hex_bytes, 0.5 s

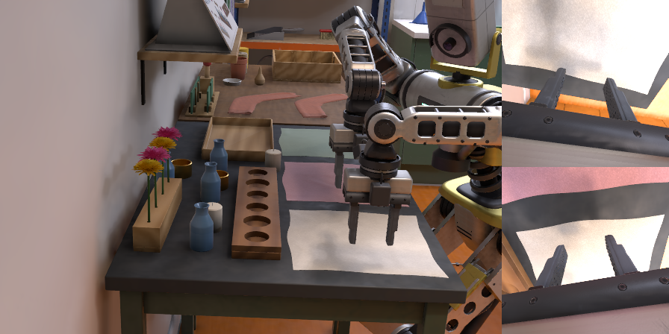R 233 475 1271, 0 100 0, 100 0 7, 55. L 231 492 1041, 0 100 0, 100 0 -3, 55. Base. Camera 1352, 1 33 94, 100 -3 0

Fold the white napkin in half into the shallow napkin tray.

73881BA027F58129098B78018019348008008008B9800800800
